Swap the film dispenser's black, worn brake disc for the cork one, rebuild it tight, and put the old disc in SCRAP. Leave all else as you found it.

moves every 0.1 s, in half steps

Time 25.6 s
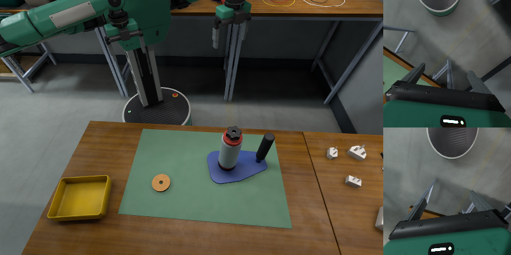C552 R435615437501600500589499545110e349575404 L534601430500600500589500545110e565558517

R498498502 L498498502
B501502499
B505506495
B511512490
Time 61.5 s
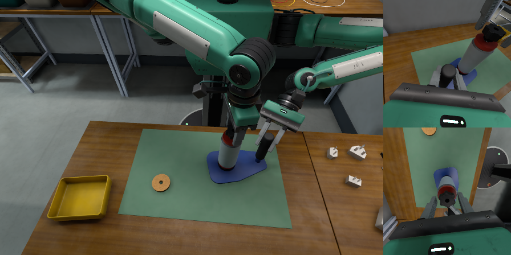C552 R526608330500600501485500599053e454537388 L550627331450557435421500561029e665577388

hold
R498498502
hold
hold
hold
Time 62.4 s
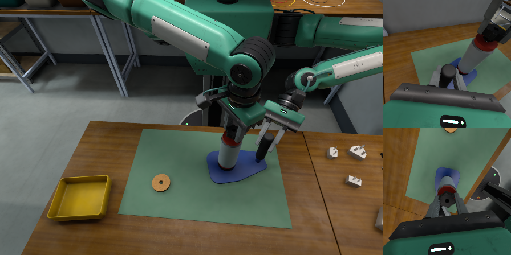C552 R526608330500600500450500587037e451540386 L550627331450558435421500561029e665577388

R499498504502388500500
R499498504502388500500e487534478
R499498504502388500500
R499498504502386500500
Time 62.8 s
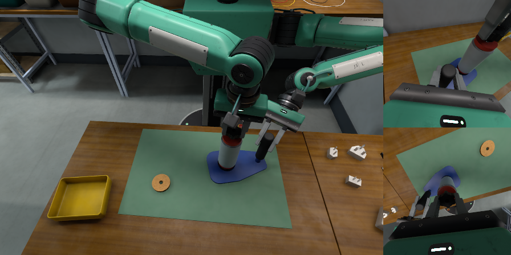C552 R526608330500600499401500512037e447547382 L550627331450558435421500561029e666577388

R499498504504386499500
R499498504504388499500e498532482
R498498502502388500500
R499498504502386500500
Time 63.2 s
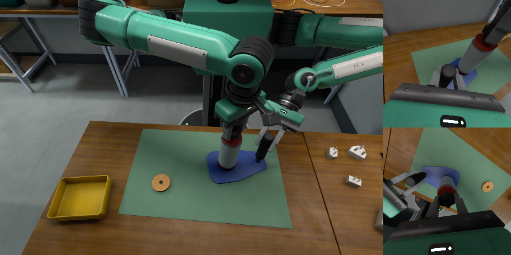C552 R526608330500600499425499434037e445553378 L550627331450558435421500561029e665577388

R498498502502386500500
R498498502504388499500
R498498502502388502500e503526487
R499498504502388502500
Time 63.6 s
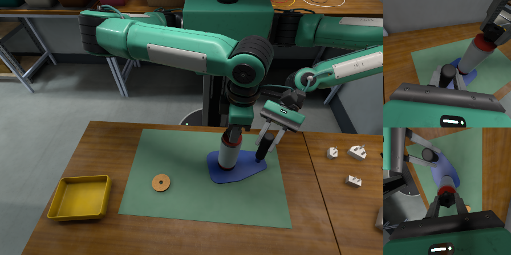C552 R526608330500600499498499400037e444560376 L550627331450558435421500561029e666577388

R499498504502386502500
R498498502504388501500
R498498502502388502500e504520491
R499500504502388502500
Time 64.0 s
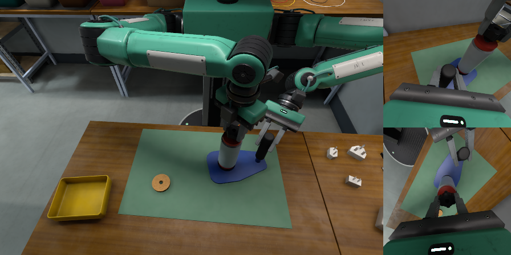C552 R526608330501600499565499424037e443565374 L550627331450558435421500561029e666577388

R499500504502386502500
R500498502502386502500
R500498502503388503500
R498500502500390502500e509516492
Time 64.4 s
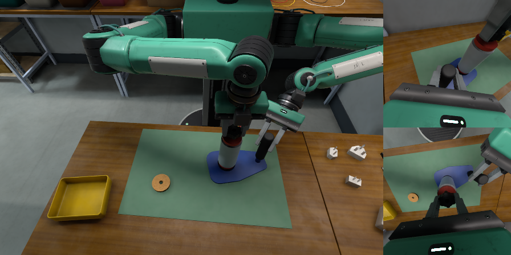C552 R526608330500600500600500507037e444570372 L550627331450558435421500561029e666577388

R498500502500408500500
R500498502500430500500
R500492502500462500500
R500486502
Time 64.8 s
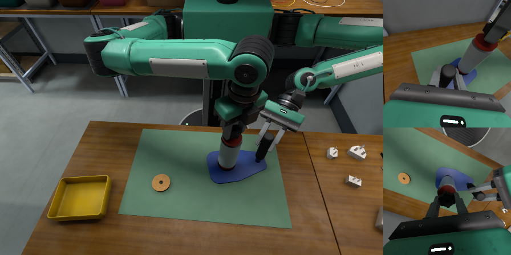C552 R526607330500600500588500548037e444571371 L550627331450558435421500561029e666577388

hold
R498494502
R498496502
hold
hold
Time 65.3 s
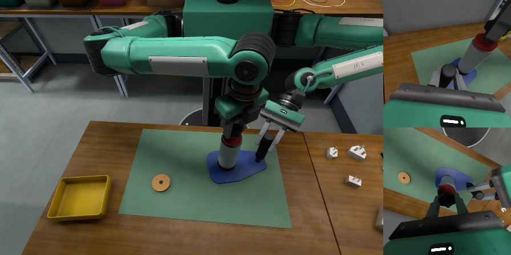C552 R526606330500600500588500548037e444571371 L550627331450558435421500561029e665577388

R497476505500504500500
R495456507500512500500e506474507
R487460515500538500500e494450520
R479478525500566500500e479452525 L498498502500500500525
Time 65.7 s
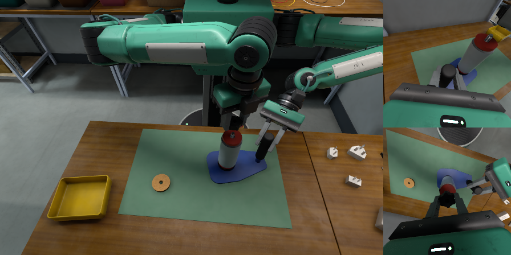C552 R524600332500600500596500529037e444565374 L550627331450558435421500561029e665577388

R472490531500586500500e470468523 L498496502
R472498533500596500500e468478521 L498490502500500500524
R473500535500600500500 L501472506
R471498535498600500500 L504452511500500500504
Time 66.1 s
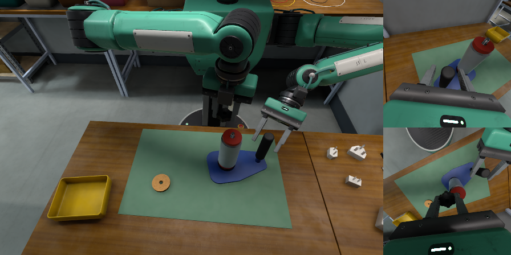C552 R519599338500600500592500460037e437558379 L550624331450558435421500561061e666575389

R471498535498598500500 L505432515
R471498535500600500500e471474527 L502422518500500500509
R473502535500600500500e473472528 L480436521
R472504533500600500500e474472530 L452460525500500500510
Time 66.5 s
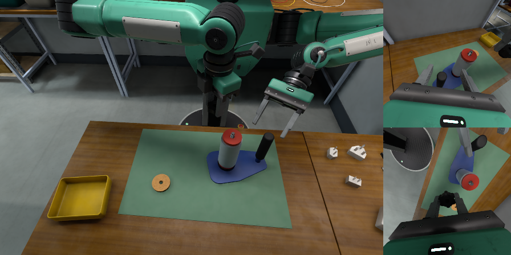C552 R513600346500600500542500409037e430552385 L548610335450557435421500561079e666568392

R474510530500598500500e475476528 L430488525
R473514528500600500500e477478527 L423504523500500500505
R475522528498600500500e481480527 L434510518
R479530527498600500500e483482524 L452506514
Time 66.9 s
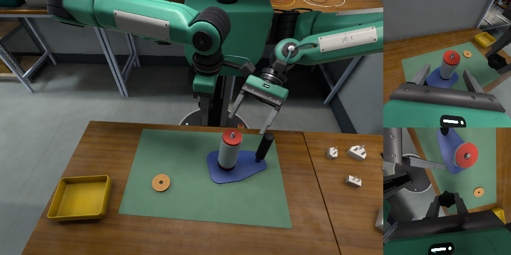C552 R508604351500600500470500405037e425547391 L534611339450558435421500561085e653562382

R485540524500598500500e488484519 L476502511
R486550521500600500500e493488514
R487562517500600502500e498490511
R487570515500600502500e503492505
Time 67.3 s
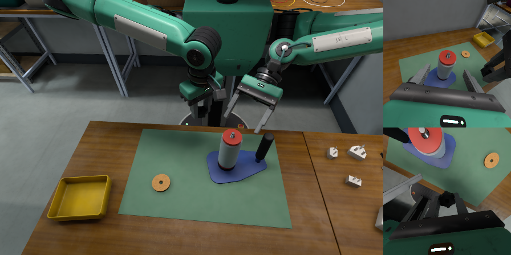C552 R505616355500600501413500450037e423544395 L532611339450558435421500561085e650562380

R489574515498598500500e506492501
R489578515498596500500e511494496
R490588512498580500500 L498498502
R494594510500562500500
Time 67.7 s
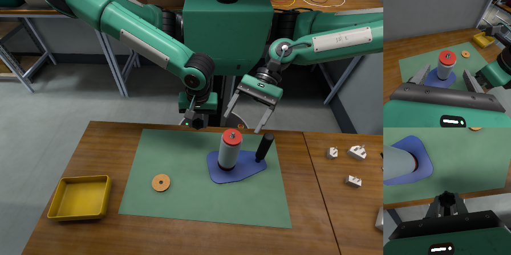C552 R503634357500600500401500511037e425542395 L532611339450558435421500561085e650562380

R497580507500538500500
R498556502500520500500
R500528502
hold
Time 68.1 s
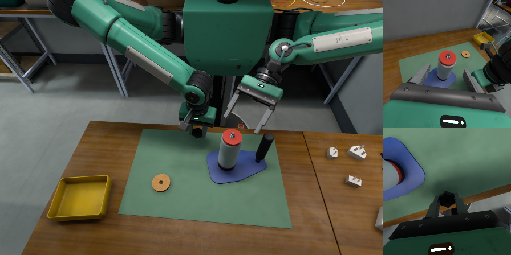C552 R503645357500600501403500525037e427546391 L532611339450558435421500561085e650562380

hold
hold
R498498502
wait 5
R502498502 L500498502
L502498502
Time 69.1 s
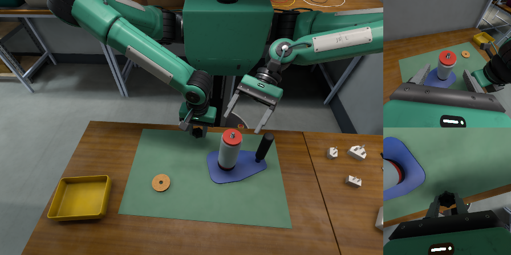C552 R503645357500600500403500525037e427546390 L532611339450558435421500561085e650562380

hold
hold
hold
R498518502 L489522488500500500497
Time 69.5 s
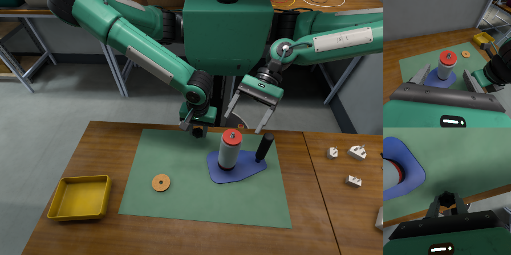C552 R503645357500600500403500525037e428546390 L532611339450558435421500561085e651562380

R498536502 L478546474500500500493
R500538500 L469560462
R500526500e512508489 L466556456
R498512502e509502496 L469544460
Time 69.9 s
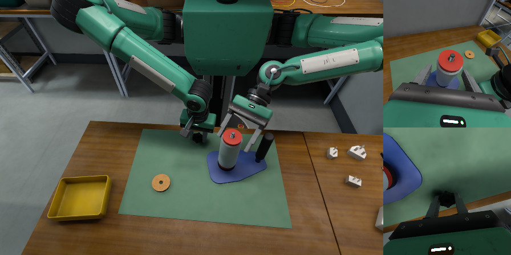C552 R503652357500600500403500525037e429549388 L526624330450558436421500561078e644569373

Re503502497 L473532469
L484516483
L495504495500500500497
hold
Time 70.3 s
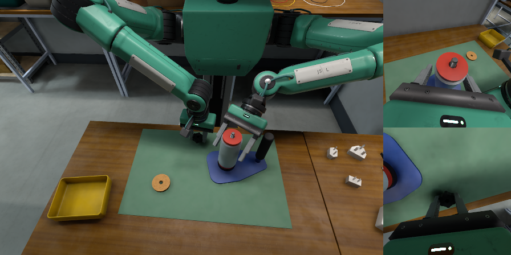C552 R503652357500600500403500525037e430548388 L523627327450558435421500561075e640572369

R499502504500500500519 L501498504500500500477
hold
hold
R500498502
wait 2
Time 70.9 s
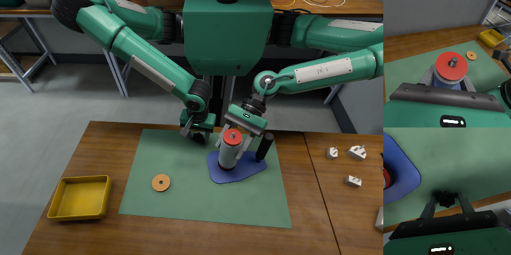C552 R503653357500600500403500525056e430548388 L523627327450558436421500561058e640572370

L498472502
R500494502 L498442502
R500472502 L498414502
R502448500496498501504 L500400502e502436530
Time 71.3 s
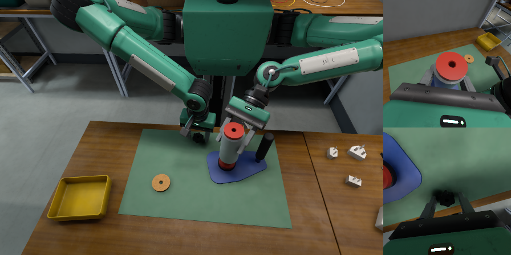C552 R503651357500600500403500525056e429547389 L523617327450558436421500561058e641565372

R507444492488490503500 L501392504
R509454486482480504503 L501392504
R514466479478474505500 L500398502
R516476478476472503503 L502408502498500500500
